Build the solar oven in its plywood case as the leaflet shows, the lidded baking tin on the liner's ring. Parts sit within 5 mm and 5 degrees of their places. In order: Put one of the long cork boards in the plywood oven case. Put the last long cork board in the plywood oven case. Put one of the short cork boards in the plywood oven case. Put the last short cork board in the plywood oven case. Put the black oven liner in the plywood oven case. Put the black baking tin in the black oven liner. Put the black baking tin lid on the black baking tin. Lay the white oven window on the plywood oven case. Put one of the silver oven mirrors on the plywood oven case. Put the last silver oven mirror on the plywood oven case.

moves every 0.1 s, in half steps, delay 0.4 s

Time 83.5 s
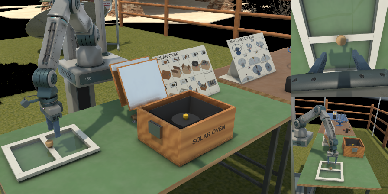C523 R402646502500600500440500580064e415524563

hold
hold
R497516495
R491532492
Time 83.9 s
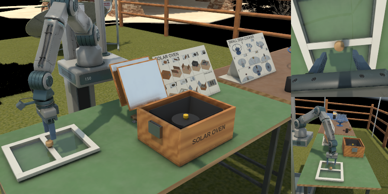C523 R400647502500600500441500581064e414525562

R491542492500498500500
R495538495
R498536500
R498532500
R498520500
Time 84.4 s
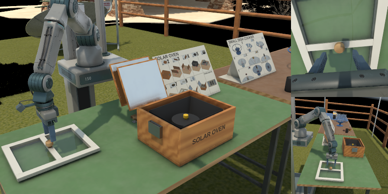C523 R400650501500600500441500581064e414528561

hold
R500500500
hold
R500500500500500500460
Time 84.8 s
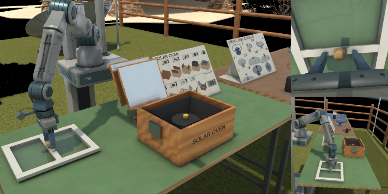C523 R399658501500600500441500580064e412534558

R500500502500500500460
R500500502500500500460
R500500500500500500471
R502496500
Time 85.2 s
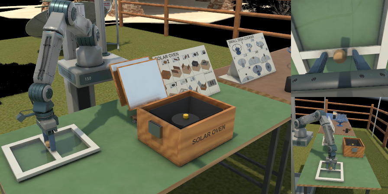C523 R399658500500600500441500580064e412534558

R506476499e499482508
R516452499
R539430497
R565422497
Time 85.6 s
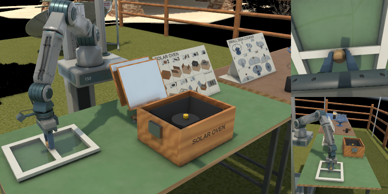C523 R399658501500600500441500580029e412534558

R582418494
R586420494498498500500
R586422494
R588424495500498500500
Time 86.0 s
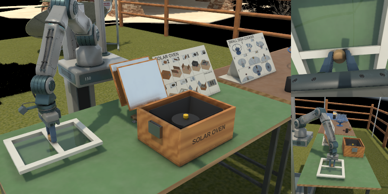C523 R404649500500600500441500581029e414528560

R590426495
R594428496500498500500
R596430498
R597434500
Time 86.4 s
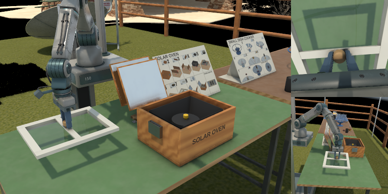C523 R424631499500600499440501580029e427517568

R601442503500498500500
R603450505
R604458510
R602466511
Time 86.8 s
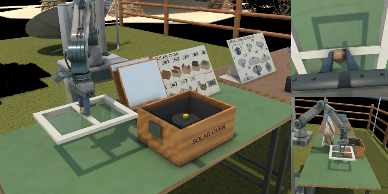C523 R441618499500600500440500580029e435513572

R591478514
R580488516500498500500
R586492519
R601492523
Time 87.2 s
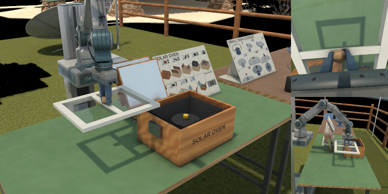C523 R463609500500600500439500579029e444511577

R613490527498498500500
R613490529
R610488531
R610488531
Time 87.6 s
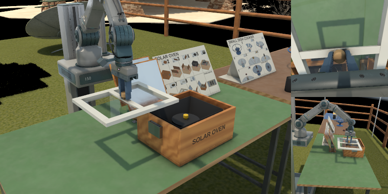C523 R484606505500600500439500579029e455513580

R610486531
R610486533
R610486533
R606486532
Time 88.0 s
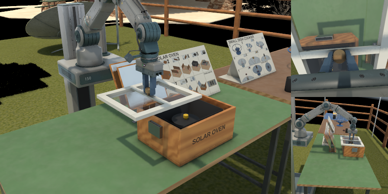C523 R507605511500600499438501579029e465517583

R591488528
R569490522
R538492513
hold
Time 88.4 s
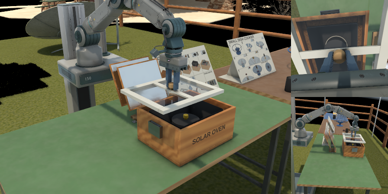C523 R527603517500600499438501579029e473522585

hold
hold
R500498500
hold
